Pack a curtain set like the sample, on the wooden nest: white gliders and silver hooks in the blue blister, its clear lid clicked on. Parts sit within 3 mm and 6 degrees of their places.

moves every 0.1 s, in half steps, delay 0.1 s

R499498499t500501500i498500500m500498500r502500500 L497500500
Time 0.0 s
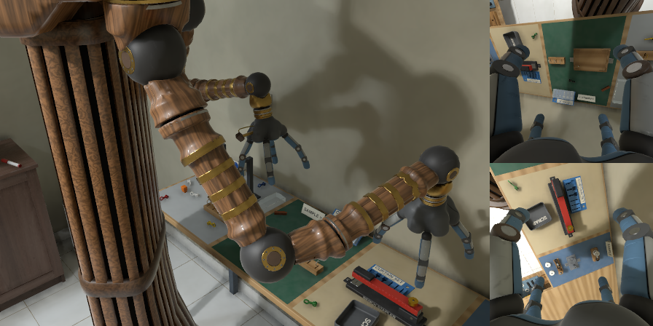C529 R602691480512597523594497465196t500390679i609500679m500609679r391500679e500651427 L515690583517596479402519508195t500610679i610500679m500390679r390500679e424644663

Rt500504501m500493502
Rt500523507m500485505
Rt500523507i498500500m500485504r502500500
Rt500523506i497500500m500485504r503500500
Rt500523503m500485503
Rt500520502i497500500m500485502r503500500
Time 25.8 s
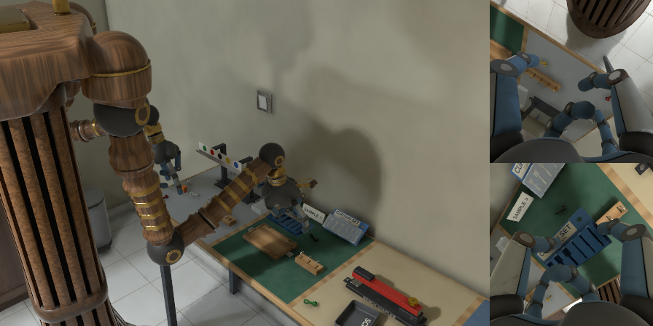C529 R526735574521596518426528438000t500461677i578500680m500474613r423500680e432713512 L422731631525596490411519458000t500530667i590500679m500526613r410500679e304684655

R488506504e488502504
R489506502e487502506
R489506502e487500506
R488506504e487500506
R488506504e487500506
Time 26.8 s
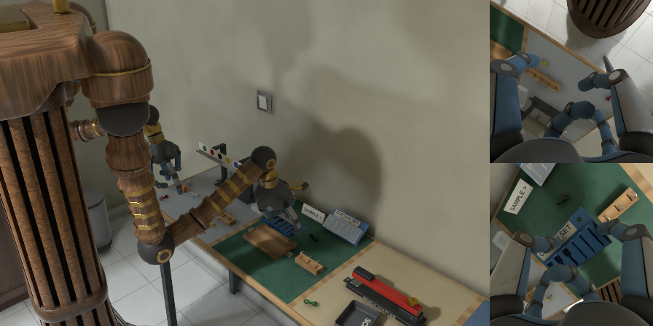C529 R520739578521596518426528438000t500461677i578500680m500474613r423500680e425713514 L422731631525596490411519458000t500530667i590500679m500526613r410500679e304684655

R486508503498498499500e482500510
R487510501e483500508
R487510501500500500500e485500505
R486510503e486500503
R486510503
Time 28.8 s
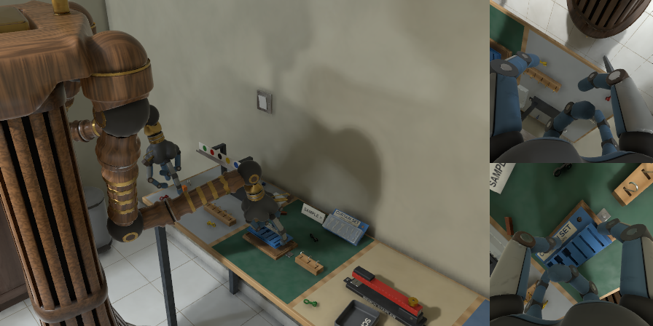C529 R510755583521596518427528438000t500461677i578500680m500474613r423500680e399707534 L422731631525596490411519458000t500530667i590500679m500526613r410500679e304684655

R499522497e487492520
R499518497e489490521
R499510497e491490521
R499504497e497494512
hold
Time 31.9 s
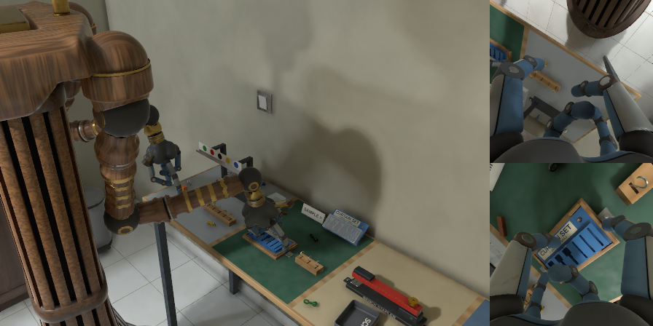C529 R510760583521596519427528437000t500460676i587500679m500474613r412500679e396705538 L422731631525596490411519458000t500509665i577500683m500526613r423500683e304684655

Rt500501499 Lt500490497i494500502r506500502
Rt500501499 Lt500490497i492500502r508500502
Rt500501499 Lt500490497i492500502r508500502
Rt500501499 Lt500490496i491500501r509500501
Rt500501499 Lt500489494i490500501r510500501
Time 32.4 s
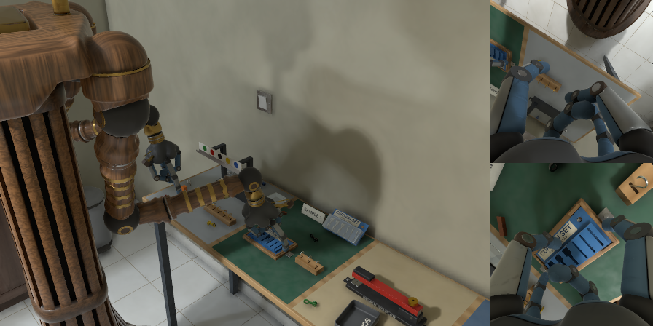C529 R510760583521596519427528437000t500462675i587500679m500474613r412500679e396705538 L422731631525596490411519458000t500493661i568500686m500526613r432500686e304684655

Rt500501499 Lt500488492i489500500r511500500
R499498497t500501499 L498500499t500487490i489500500r511500500
R499490497t500501499e498494511 L498502506498492499500t500486487i489500499r511500499
R500480496t500501499e495488523 L499506516495482497500t500488485i490500500r510500500
R503470488499500497500t500501499e490484534 L499514535491466496500t500491489i490500499r510500499
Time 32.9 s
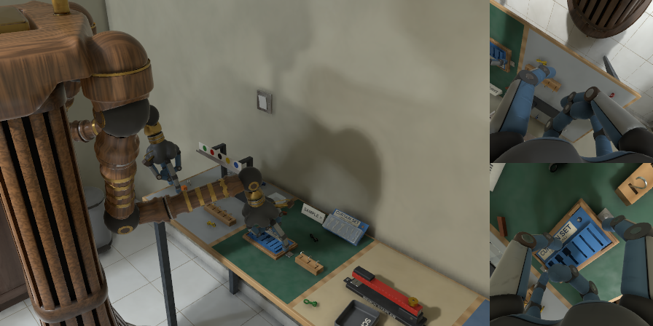C529 R510758583521596519427528437000t500463673i587500679m500474613r412500679e396703541 L422731632526596490413519454000t500483655i552500686m500523614r448500686e302684653

R509460475498502496500t500501499e488478545 L496522554485450493500t500492490i490500499r510500499
R522458447495504492500t500501499e486470555 L495528571479436491500t500492490i490500499r510500499
R534460422494504487500t500501499e486460567 L496532581473428490500i490500499r510500499
R541464407494504484500t500501499e492454576 L499532587470426488500t500492491i490500499r510500499
R543466399492504483500t500501499e503474547 L500530588469426489500i490500498r510500498
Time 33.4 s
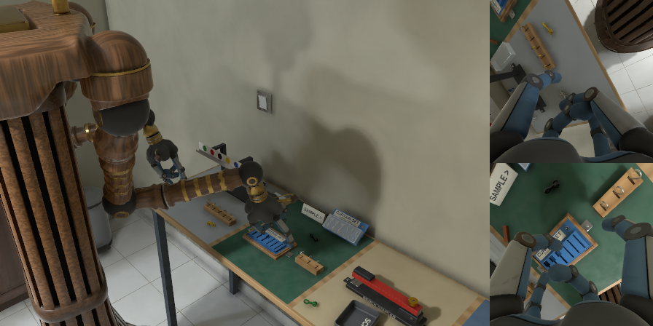C529 R516748569529594515428532438000t500465672i587500679m500474613r412500679e393694557 L422739651539592489453509412000t500482653i538500685m500523613r462500685e294688632

R545468396490506482500t500501499e512504500 L503528588466426490500i489500497r511500497
R545470396490506482500t500501499e516516482 L505524589463428491500t500492490i489500497r511500497
R545472396493506481500t500501499e523502505 L506520587462430490500i490500497r510500497
R545474396493506481500t500501499 L510518587459430490500i490500497r510500497
R544474398492506483500t500501499e527518480 L517516589456432491500t500492490i491500497r509500497
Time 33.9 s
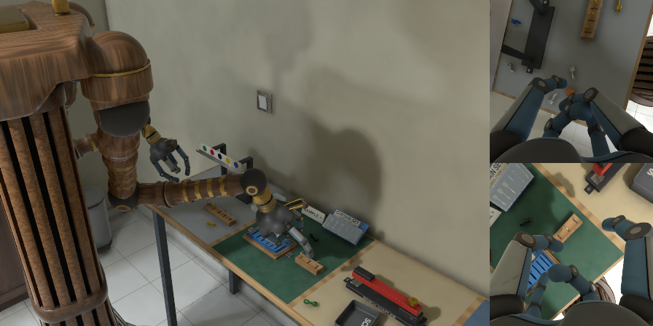C529 R529739540545589507431539439000t500466670i587500679m500474613r412500679e399696557 L424746676555583489520474406000t500482651i523500681m500523613r477500681e308700618

R545474396492506483500t500501499e530526465 L525516583454434490500
R545474396492504483500t500501499e530528460 L537514576452436490500t500492491
R544474398492504483500t500501499e531526458 L547512568452440490500t500492491
R539476409494504484500t500501499e527522462 L551510554455448492500t500493491
R534480422495504485500t500501499e523518467 L550508544461456494500
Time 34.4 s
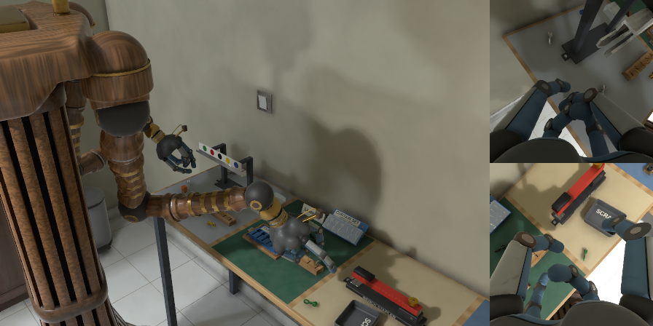C529 R542732512558581498435545439000t500468669i587500679m500474613r412500679e408703546 L434750699569571489561434455000t500481650i515500679m500522613r485500679e339711616

R528482430496504488500t500501499e522516469 L547506537467464496500
R521488445497504491500t500501499e516512475 L539502525478474498500t500493491e592508497
R517492459497502493500t500501499e512510481 L532502513487484499500t500493490e584504492
R514492464497502493500t500501499e511508483 L524502511491488499500e600500488
R513492461497502493500t500501499e510508480 L527502510491490499500t500493491e597494493
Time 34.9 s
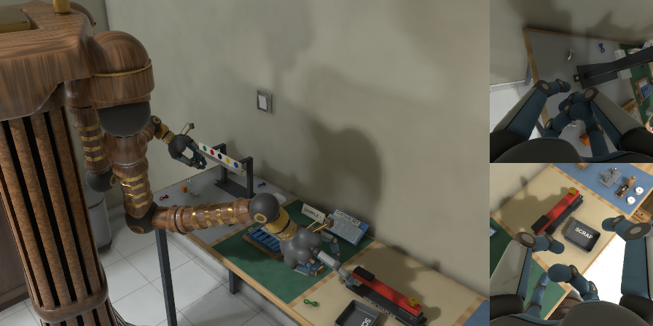C529 R549728497565576494438548439000t500469667i587500679m500474613r412500679e413707539 L445752707575565490565424491000t500481649i515500679m500523613r485500679e368714613

R515494462497502493500t500501499e510508480 L527500510490490501500t500492492e577492502
R520494454498502492500t500501499e513510475 L535500513491490499500t500492493e564490508
R529490433496502488500e522514462 L553506513491492499500t500492492e563488512
R534488422494504487500e524516456 L563510512496494500500t500493491
R526492438497504491500e518512464 L558512509
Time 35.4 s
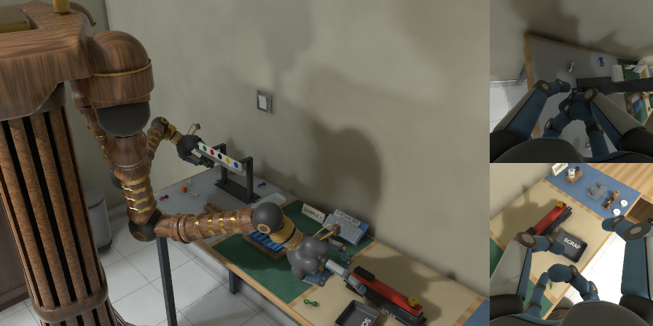C529 R556726482571570490440551438000t500470666i587500679m500474613r412500679e417710530 L457753711577563490564423504000t500481650i515500679m500522613r485500679e387711615

R512496463499502494500e509506479 L543514504
R503496485 L524512499t500493491
R498496499499500497500 L510510499t500493490
L501504498500500500500t500493491
hold
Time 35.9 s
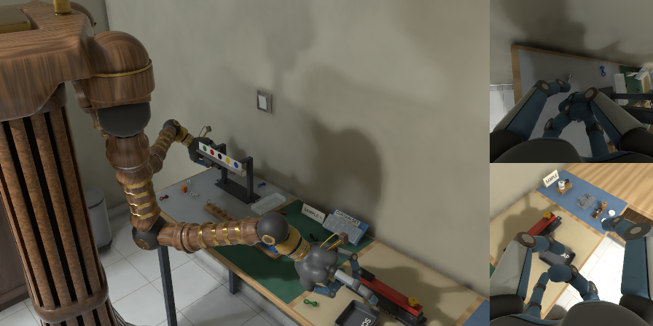C529 R559725476573567488442553438000t500470666i587500679m500474613r412500679e419710528 L466757712577564491564423504000t500481648i515500679m500523612r485500679e391709616

Lt500492492
Lt500492492
hold
Lt500493491
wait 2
L506508502t500493491
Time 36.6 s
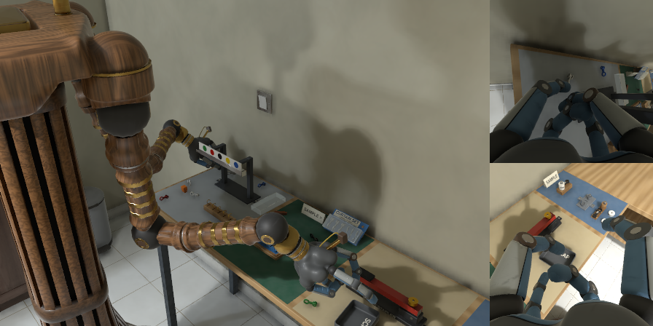C529 R559725476574567488442553438000t500470666i587500679m500474613r412500679e418710528 L465757712577564491564423504000t500481648i515500679m500523613r485500679e391709616

L515520503t500493490
L521524501500502500500t500493491
L520526499
L513522499t500493492
L509512497t500492492
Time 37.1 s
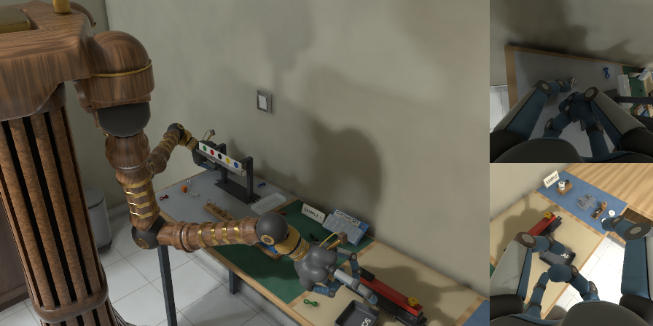C529 R559725476573567488442553438000t500470666i587500679m500474613r412500679e418710528 L470763712577564490564423504000t500482649i515500679m500524612r485500679e395708618

L504504498
L501500498t500493490
Lt500493491
hold
Lt500493490i492500498r508500498
Lt500493491
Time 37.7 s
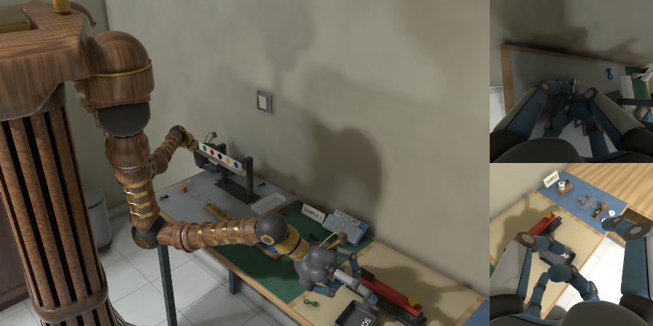C529 R559725476574567488442553438000t500470666i587500679m500474613r412500679e418710528 L471764712577564490564423504000t500481648i515500679m500523612r485500679e395708618

Li492500497r508500497
Lt500493492i493500497r507500497
Lt500493492i489500494r511500494
Lt500493493i489500494r511500494
Lt500492492i488500493r512500493
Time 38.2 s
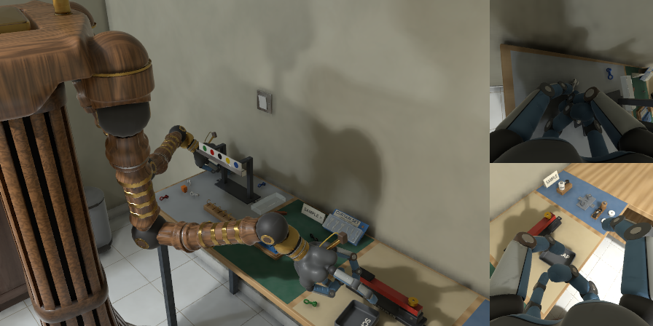C529 R559725476574567488442553438000t500470666i587500679m500474613r412500679e418710528 L471764712577564490564423503000t500481649i509500678m500523612r491500678e395708618

Lt500493490i487500492r513500492
Lt500493491
hold
hold
L498492499
L494486498
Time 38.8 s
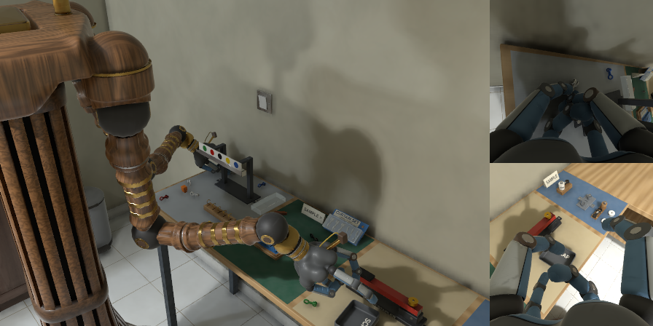C529 R559725476574567488442553438000t500470666i587500679m500474613r412500679e418710528 L471764712577564490564423504000t500481648i509500678m500523612r491500678e395708618

L483476496
L471466498
L451458499
L440458497
L462472497
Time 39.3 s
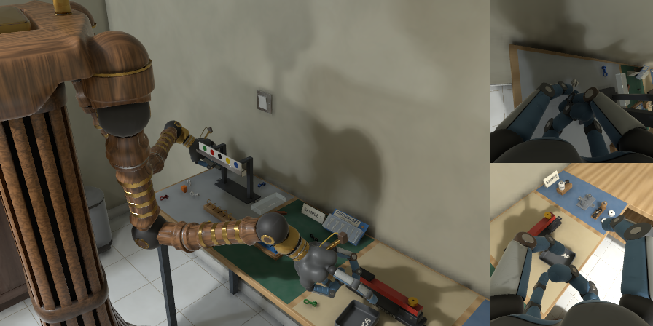C529 R559725476574567488442553438000t500470666i587500679m500474613r412500679e418710528 L463756712576564491564424504000t500481648i509500678m500523612r491500678e389710616

L487490499
hold
hold
L468478498
L435458498
